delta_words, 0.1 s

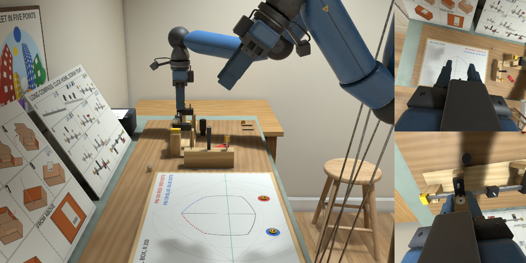R -61 359 1354, 0 100 0, 3 0 -100, 34. L 56 155 774, -59 81 2, 3 0 100, 40. Base. Camera 475, 0 32 95, 100 1 0

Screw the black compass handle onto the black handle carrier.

R up 13 ccw 1 open 6 L right 0 B500500500
